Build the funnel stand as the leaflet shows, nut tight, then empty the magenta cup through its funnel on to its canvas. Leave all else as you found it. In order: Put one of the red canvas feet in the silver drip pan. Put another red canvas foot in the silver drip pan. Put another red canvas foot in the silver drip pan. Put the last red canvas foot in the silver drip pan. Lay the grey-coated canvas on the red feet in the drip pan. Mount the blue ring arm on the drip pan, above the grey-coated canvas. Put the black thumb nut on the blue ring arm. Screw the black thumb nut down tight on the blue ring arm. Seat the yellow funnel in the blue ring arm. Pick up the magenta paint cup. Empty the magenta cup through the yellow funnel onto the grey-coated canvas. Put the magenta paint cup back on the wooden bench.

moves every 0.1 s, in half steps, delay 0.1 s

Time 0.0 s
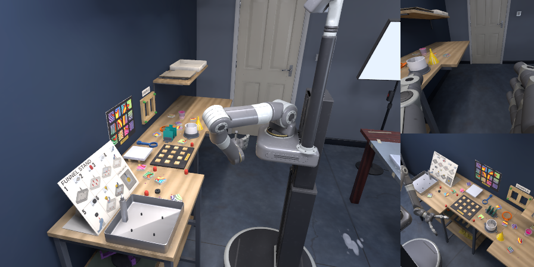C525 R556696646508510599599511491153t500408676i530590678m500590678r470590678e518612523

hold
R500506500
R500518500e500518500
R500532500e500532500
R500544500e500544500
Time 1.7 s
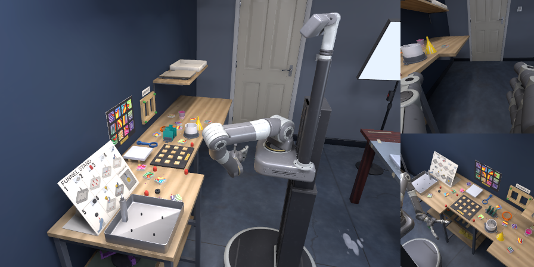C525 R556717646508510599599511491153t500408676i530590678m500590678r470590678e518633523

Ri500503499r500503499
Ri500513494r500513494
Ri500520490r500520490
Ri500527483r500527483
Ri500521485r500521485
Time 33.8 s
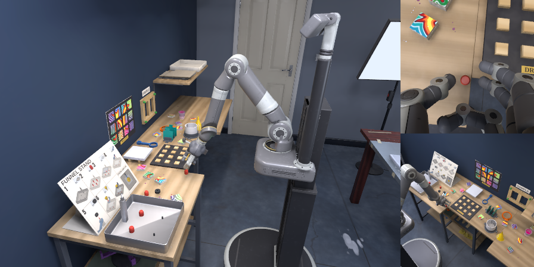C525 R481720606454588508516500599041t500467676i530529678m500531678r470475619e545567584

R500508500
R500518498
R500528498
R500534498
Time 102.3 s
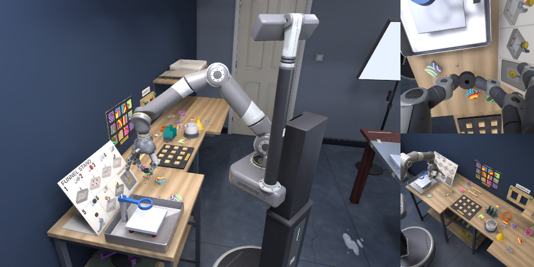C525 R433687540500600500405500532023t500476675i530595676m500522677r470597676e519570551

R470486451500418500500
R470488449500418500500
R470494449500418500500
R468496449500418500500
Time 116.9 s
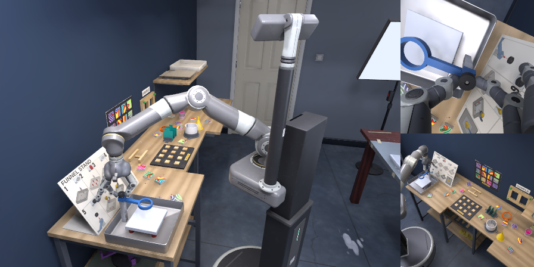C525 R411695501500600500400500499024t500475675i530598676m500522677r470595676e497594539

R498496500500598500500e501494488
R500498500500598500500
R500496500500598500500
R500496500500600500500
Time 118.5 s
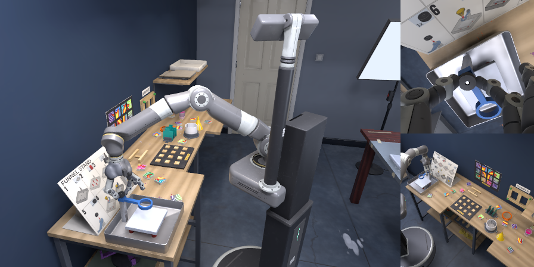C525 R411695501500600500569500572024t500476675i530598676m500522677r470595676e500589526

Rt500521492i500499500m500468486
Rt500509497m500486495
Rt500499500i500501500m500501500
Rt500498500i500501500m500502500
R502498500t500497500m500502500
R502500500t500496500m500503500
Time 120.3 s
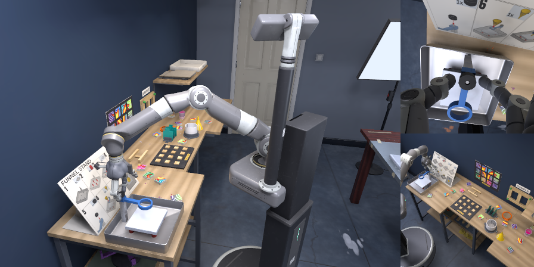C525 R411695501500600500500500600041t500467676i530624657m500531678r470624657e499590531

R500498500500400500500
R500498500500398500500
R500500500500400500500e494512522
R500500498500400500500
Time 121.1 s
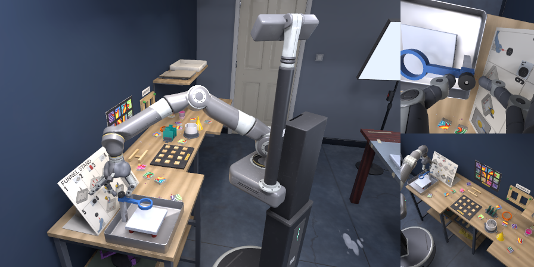C525 R411695501500600500400500500041t500467676i530624657m500531678r470624657e497594539

R502500500500404498500e495512516
R502500500500406498500
R500500500500406500500
R500500498500404500500
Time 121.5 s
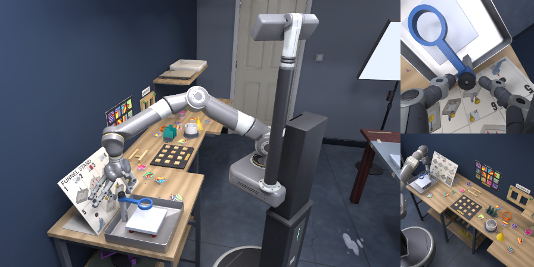C525 R411695501500600500426500432041t500467676i530624657m500531678r470624657e496596542

R500498500500404500500
R500500502500406500500e499510516
R502500500500404500500
R502500500500404500500
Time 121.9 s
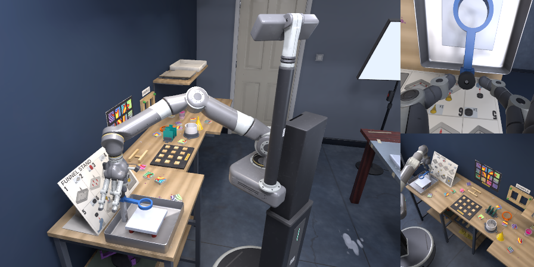C525 R411695501500600500492500400041t500467676i530624657m500531678r470624657e495598545

R502500500500404500500
R500500500500404500500
R500500500500406500500e497512512
R500498500500408500500
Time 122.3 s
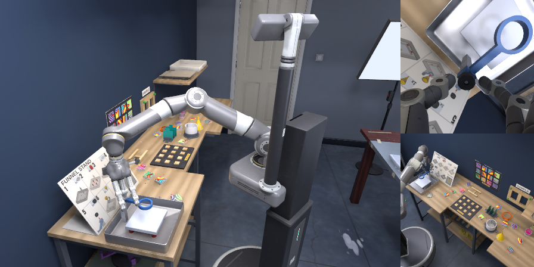C525 R411695501500600500562500421041t500467676i530624657m500531678r470624657e495599546

R502500502500422500500
R500500500500440500500
R500500500500468500500
hold
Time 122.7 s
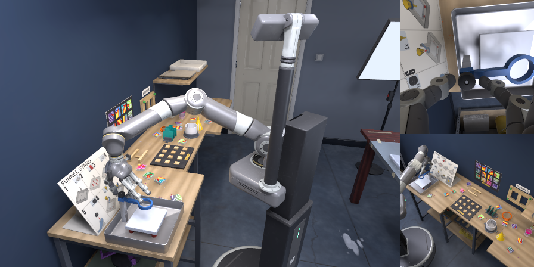C525 R411695501500600500596500471041t500467676i530624657m500531678r470624657e494601548

hold
Rt500505500m500495500
R500500500500500500500
R500500502t500505500m500495500
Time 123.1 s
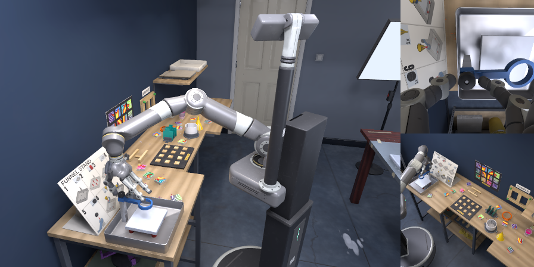C525 R411695501500600500597500474037t500469676i530624657m500529678r470624657e494601548

Rt500505500m500495500
Rt500505500m500495500
Rt500505500m500495500
Rt500505498m500492497
Rt500514495i500496503m500478491r500494505
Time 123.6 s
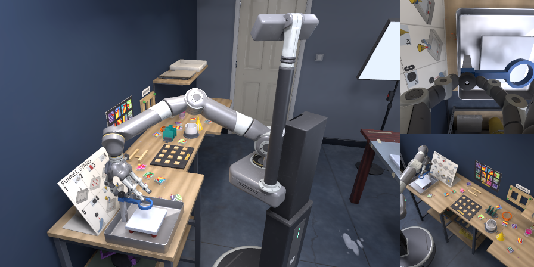C525 R411695501500600500597500474027t500474676i530624657m500524679r470624657e494601548

Rt500523490i500493506m500465483r500493506
Rt500525489i500493506m500463481r500492506
R500498500500506500500t500525489i500492506m500463481r500492506
R500498500500532500500i500492506m500463482r500492506
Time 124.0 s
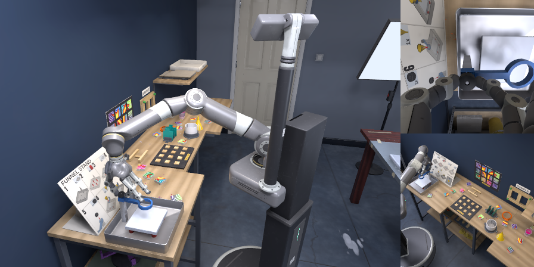C525 R411695501500600500596500474023t500476675i530618663m500522677r470616664e494601548

R500498498500562502500i500492506r500492505
R500498498500580502500i500492505r500492505e502494496
R500498498500590500500t500524490r500492505
R500498498500594500500i500497502r500492505
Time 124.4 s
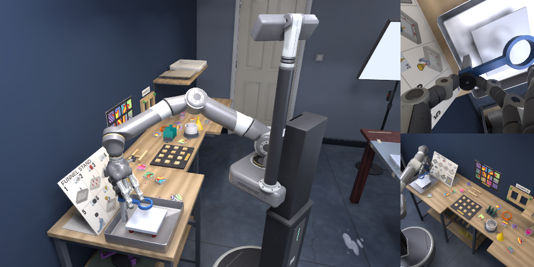C525 R411695501500600500572500431023t500476675i530607671m500522677r470607670e495600548

R500498498500594500500i500495503r500492504
R500498498500594500500r500493503e501494492
R498498498500596500500i500498501r500495502
R498498498500596500500i500498501r500497502
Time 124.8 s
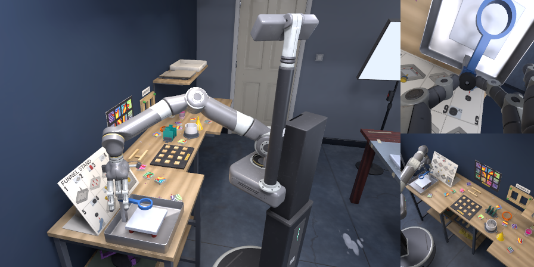C525 R411695501500600500507500400023t500476675i530602673m500522677r470597675e495599545

R498498498500598500500
R498498498500600500500e503492490
R498496498502598500500
R498498500502598500500
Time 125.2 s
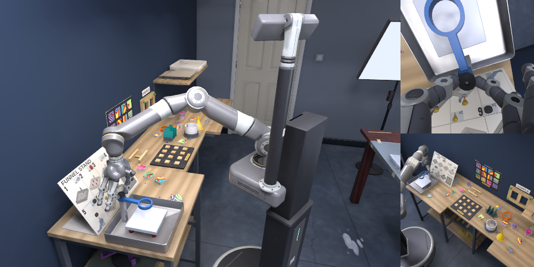C525 R411695501501600500436500423023t500475675i530601674m500522677r470595676e495597543

R498498500500600502500
R500498502500600502500e505492492
R498498502500600500500
R498498502500598500500
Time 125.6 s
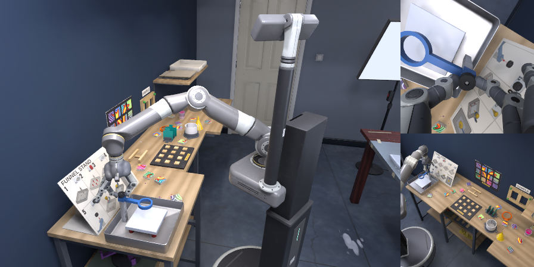C525 R411695501500600500400500490023t500475675i530601674m500521677r470595677e496595540

R500496502500598500500
R500498502500600500500
R500498502500600500500
R500496502500598500500e503492488
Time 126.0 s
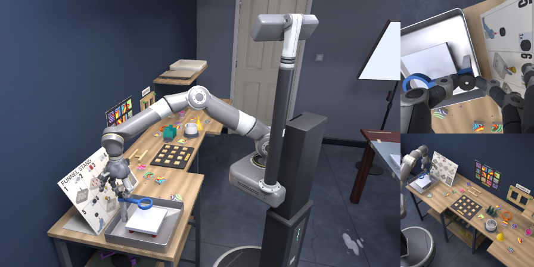C525 R411695501500600500422500562023t500475675i530601674m500522677r470595677e497593536

R500498502500598500500
R500498502500598500500
R502496500500600500500
R502496500500600500500
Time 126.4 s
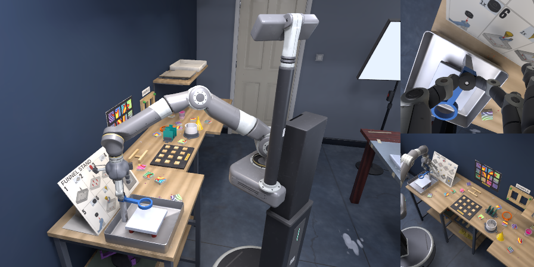C525 R411695501500600500487500599023t500475675i530601674m500522677r470595677e498591533

R502496500500598500500e505492484
R500496500502586500500
R500498500500568500500
R500496500500540502500
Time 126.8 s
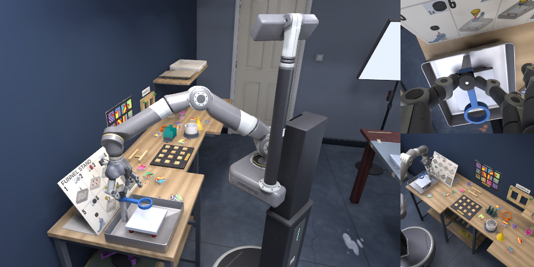C525 R411695501500600500554500584023t500476675i530601674m500522677r470595677e499590528

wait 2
Rt500522491i500499500m500468485
Rt500509497m500486495
Rt500499500i500501500m500501500
Rt500498500m500501500
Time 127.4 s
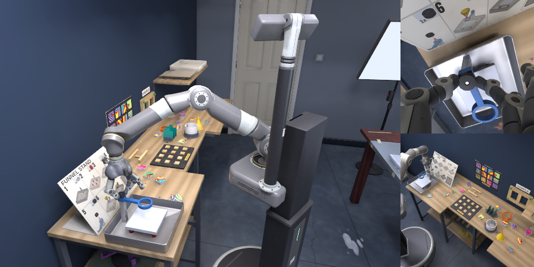C525 R411695501500600500563500578024t500475675i530600674m500522678r470595677e499589527

R502498502t500497500m500502500
Rt500496500i500499500m500502500
Rt500493500i500509494m500506500r500512493
Rt500495500i500511493r500517491
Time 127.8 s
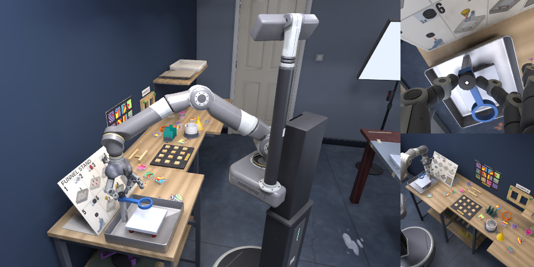C525 R411695502499600500563500578030t500472676i530601674m500525678r470595677e500589527

Ri500514491r500519489
Ri500512491r500515490
R500500500500498498500i500509493r500508494
R500500500500476498500r500505496
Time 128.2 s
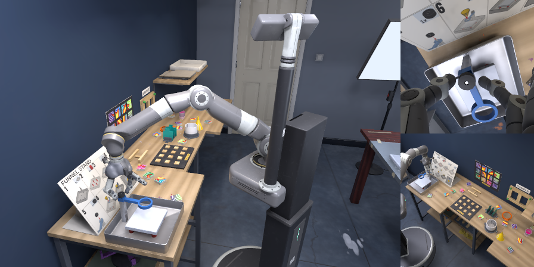C525 R411695502499600500563500578040t500467676i530617664m500530678r470616665e500589527

R500500500500448500500i500505496r500505496
R500500500500424502500i500505495r500505495
R500500502500408500500
R500500500500400500500i500504496r500505496e494510526
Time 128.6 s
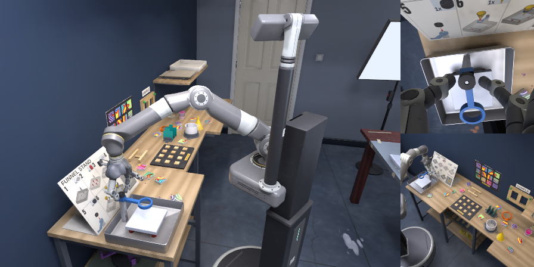C525 R411695502500600500531500595041t500467676i530621660m500531678r470621660e499590529

R500500500500400500500i500503497r500505496
R500498500500402500500i500503497
R500498500500402500500
R500500500500400500500i500503497
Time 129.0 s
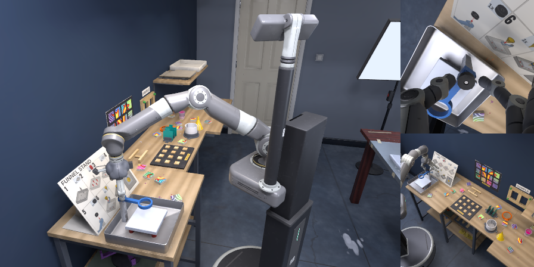C525 R411695502500600500456500590041t500467676i530619662m500531678r470624658e498591534

R500500500500400498500i500503497
R500500500500400498500i500503497e492514521
R500500500500402500500i500503497
R500500500498402500500
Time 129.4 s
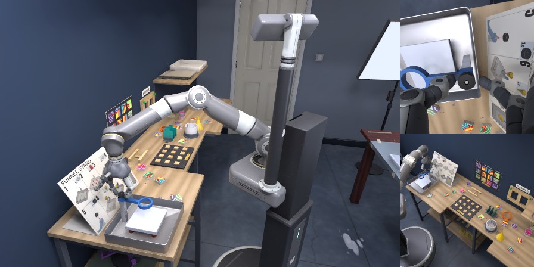C525 R411695501500600500405500533041t500467676i530617664m500531678r470625657e497594538

R502500498500402500500i500505496
R500500498500400500500i500506495
R500498500500400500500i500505496
R500498502500402500500i500505496
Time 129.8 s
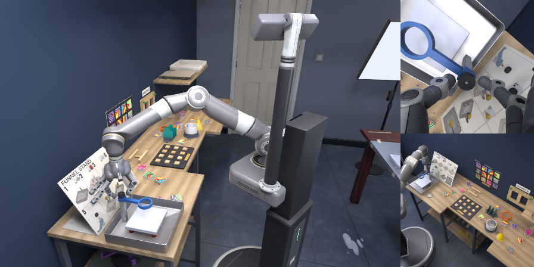C525 R411695501500600500410500457041t500467676i530618663m500531678r470625657e496595541

R502500500500402500500i500505496e497512516
R502502500500402500500i500505496
R500500500500404500500
R500498500500406500500
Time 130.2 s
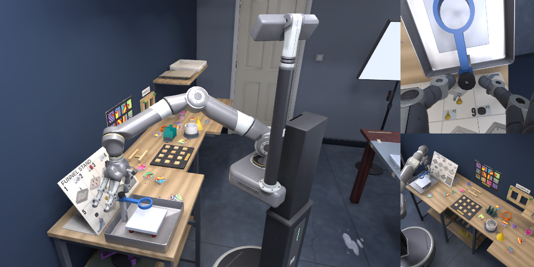C525 R411695501500600500465500406041t500467676i530623659m500531678r470625657e495597544

R502500500500406500500i500502498
R502500500500406500500e497510512
R500500500500406500500
R500500500500406500500
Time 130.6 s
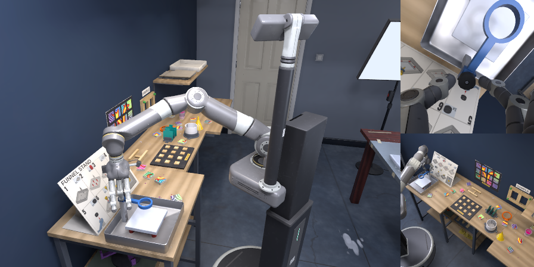C525 R411695501500600500537500407041t500467676i530623659m500531678r470625657e495599546

R500500500502406500500
R502500502502412500500
R502500502500428500500e497508512
R500500500500450500500
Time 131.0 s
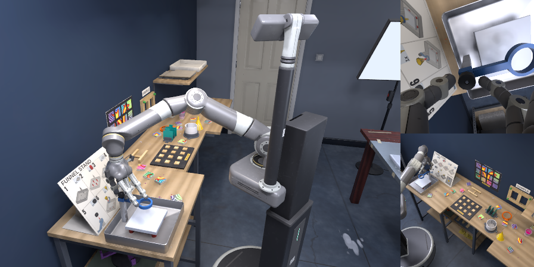C525 R411695501500600500589500454041t500467676i530623659m500531678r470625657e495600547

R500500500500476500500
hold
hold
hold
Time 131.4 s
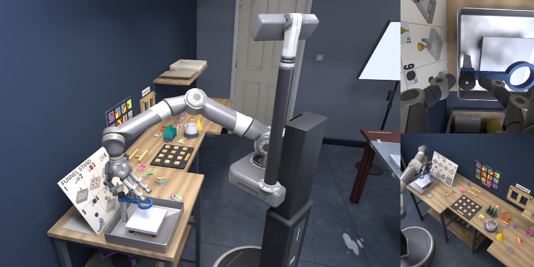C525 R411695501500600500597500477041t500467676i530623659m500531678r470625657e494601549

Rt500505500i500502498m500495500
hold
R500500498t500505500m500495500
Rt500505500m500495500
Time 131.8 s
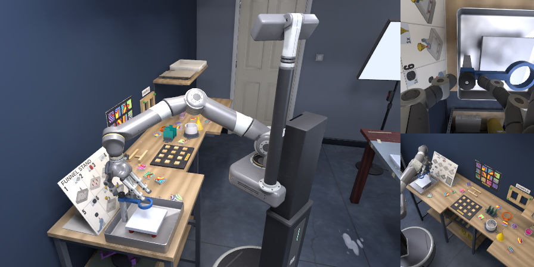C525 R411695501500600500597500476034t500470676i530622659m500527678r470625657e494601549

Rt500505500m500495500
Rt500501500m500499500
Rt500508497i500501499m500486495r500498502
Rt500518493i500497502m500472488r500494505
Rt500525489i500494505m500462481r500492506
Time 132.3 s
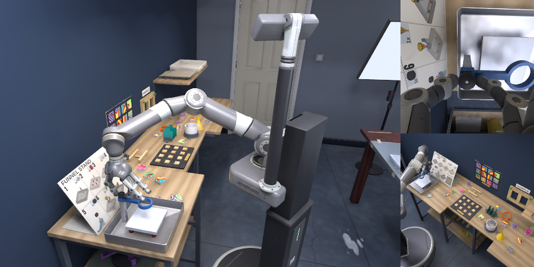C525 R411695501500600500597500476028t500473676i530622660m500524678r470625657e494601549

Ri500492506r500493506
R500498500500514500500t500525490i500494504r500492506
R500496500500542500500i500496503r500492506
R502496500500566500500i500499500r500492506
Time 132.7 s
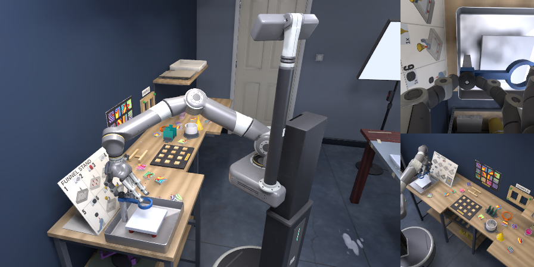C525 R411695501500600500596500472025t500474675i530609669m500522677r470616664e494601548

R502498500500584500500r500492505
R502498500500592500500e502494496
R502498500500596500500i500495503r500498501
R502498500500598500500i500492505r500496502
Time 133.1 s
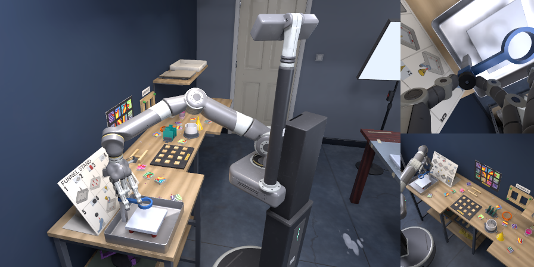C525 R411695501500600500563500422025t500474675i530608670m500522677r470605672e494600547

R502496498500598500500
R502496498500598500500e503492492
R502498498500600500500i500499500r500496502
R500498498500600500500
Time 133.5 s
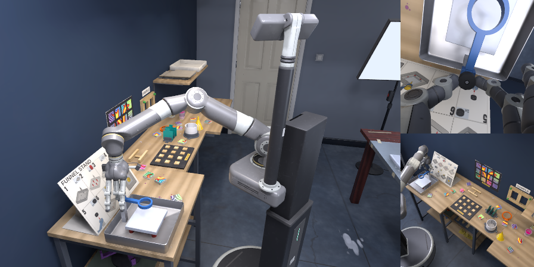C525 R411695501500600500491500400025t500474675i530600675m500522677r470602673e495598545

R500496496500598500500i500499500r500496502
R500496496500598500500i500497501
R500496496500598500500e503494490
R500496496500598500500i500496501r500498500
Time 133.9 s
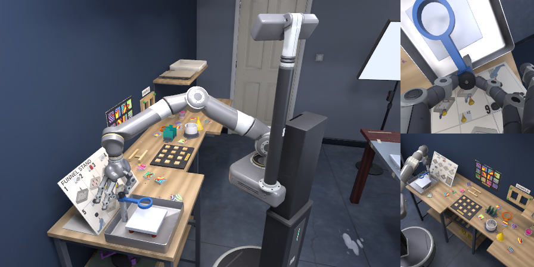C525 R411695501500600500424500435025t500474675i530598675m500522677r470598675e496596542

R500496496500598500500
R500498496500598500500r500498501
R500496496500598502500
R500496496500598502500
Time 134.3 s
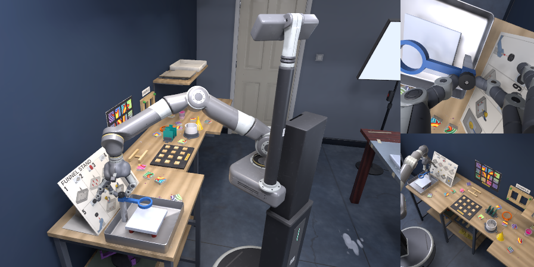C525 R411695502501600500400501506025t500474675i530594676m500522677r470596676e496595539

R500496496500598500500e503494488
R498496496500598500500
R498496498500598500500
R498496498500600500500
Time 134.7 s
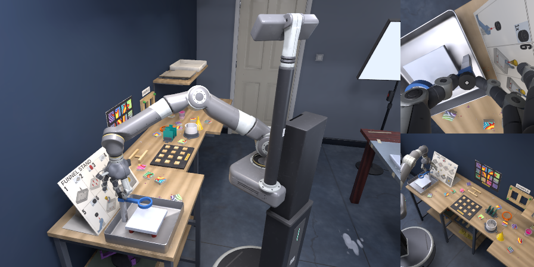C525 R411695501500600500432500573025t500474675i530594676m500522677r470595677e497593536

R498496498500600502500
R500496500500598502500
R500496500500598500500
R498496500500592500500e503496486
